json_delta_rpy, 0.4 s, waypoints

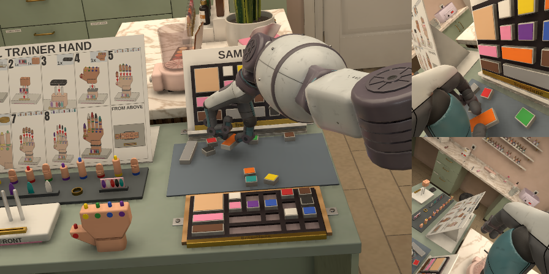R 647 -250 466, 0 0 -100, 100 0 0, 119, tips 21 -14 152, 30 130 154, 6 130 155. L 696 -62 -1, 0 0 -100, -86 51 0, 8, tips 24 -36 133, 27 -75 135, 9 -54 84. Camera 718 1156 628, 2 -89 -45, -100 2 -10

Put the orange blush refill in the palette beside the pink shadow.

{"right": {"position": {"x": 0.2, "y": 0.3, "z": 0.7}, "rotation": {"roll": -0.1, "pitch": -0.2, "yaw": 0.0}}, "left": {"position": {"x": 1.8, "y": 80.1, "z": 10.0}, "rotation": {"roll": -0.2, "pitch": 0.5, "yaw": -16.3}, "grip": 0.00, "thumb": {"thumb_x": 0.6, "thumb_y": -4.9, "thumb_z": -1.8}, "index": {"index_x": 0.7, "index_y": 4.6, "index_z": -1.9}, "middle": {"middle_x": 0.0, "middle_y": -0.1, "middle_z": -4.6}}}
